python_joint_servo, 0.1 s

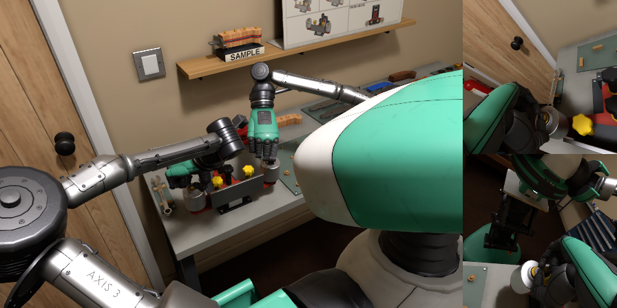R joints 102 27 -84 71 131 -108 -98, 469 -82 134, -6 3 -100, -88 47 7, 2, tips 18 34 106, 19 57 108, 6 44 72, -10 40 64, -22 39 58. L joints 137 39 -116 122 76 -90 114, 477 137 134, 6 3 -100, -82 -57 -7, 1, tips 18 -34 107, 18 -58 108, 6 -44 72, -10 -40 64, -21 -39 58. Torso joints 220. Base. Camera -24 263 627, 71 -34 -62, -46 -88 -5
right.servo_j([1.786, 0.475, -1.469, 1.242, 2.292, -1.882, -1.718])
right.gripper.move(0.002)
right.move_thumb(0.018, 0.034, 0.106)
right.move_index(0.019, 0.057, 0.108)
right.move_middle(0.006, 0.044, 0.072)
right.move_ring(-0.010, 0.040, 0.064)
right.move_little(-0.022, 0.039, 0.058)
left.servo_j([2.386, 0.675, -2.029, 2.135, 1.328, -1.564, 1.983])
left.gripper.move(0.001)
left.move_thumb(0.018, -0.034, 0.107)
left.move_index(0.018, -0.058, 0.108)
left.move_middle(0.006, -0.044, 0.072)
left.move_ring(-0.010, -0.040, 0.064)
left.move_little(-0.021, -0.039, 0.058)
torso.move(0.220)
base.move(0.000, 0.000, 0.000)

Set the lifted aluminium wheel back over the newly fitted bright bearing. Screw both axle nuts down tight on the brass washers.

right.servo_j([1.785, 0.475, -1.469, 1.242, 2.291, -1.882, -1.719])
right.gripper.move(0.000)
right.move_thumb(0.018, 0.040, 0.103)
right.move_index(0.020, 0.050, 0.105)
right.move_middle(0.006, 0.044, 0.071)
right.move_ring(-0.010, 0.040, 0.062)
right.move_little(-0.021, 0.039, 0.057)
left.servo_j([2.385, 0.674, -2.029, 2.134, 1.328, -1.563, 1.983])
left.gripper.move(0.000)
left.move_thumb(0.022, -0.060, 0.087)
left.move_index(0.024, -0.033, 0.088)
left.move_middle(0.006, -0.044, 0.069)
left.move_ring(-0.010, -0.040, 0.061)
left.move_little(-0.020, -0.039, 0.055)
